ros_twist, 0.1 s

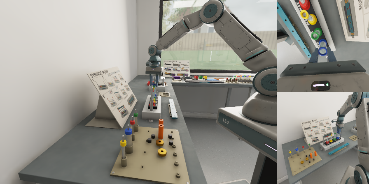R 417 -438 147, 0 1 -100, 79 -62 -1, 29. Camera 679 421 338, -17 -95 -26, -98 18 -1

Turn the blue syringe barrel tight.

twist: {linear: {x: 0.000, y: 0.000, z: 0.000}, angular: {x: -0.02, y: 0.00, z: -2.05}}
gripper: {position: 0.000}
